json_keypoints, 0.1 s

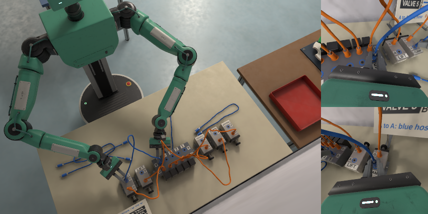R 791 -138 79, 76 35 -55, 42 -91 0, 13. L 792 71 77, 76 -38 -52, -45 -89 0, 13. Base. Camera 1057 -62 1389, -37 19 -91, 47 88 -1
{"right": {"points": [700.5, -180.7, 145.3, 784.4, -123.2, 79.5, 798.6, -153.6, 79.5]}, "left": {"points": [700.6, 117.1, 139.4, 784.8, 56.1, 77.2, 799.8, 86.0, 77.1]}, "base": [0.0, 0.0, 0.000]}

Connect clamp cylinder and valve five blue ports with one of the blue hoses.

{"right": {"points": [699.8, -181.2, 134.7, 786.5, -129.8, 68.8, 795.1, -148.4, 68.9]}, "left": {"points": [700.3, 117.2, 129.9, 787.4, 62.1, 67.6, 796.5, 80.4, 67.5]}, "base": [0.1, 0.0, 0.000]}
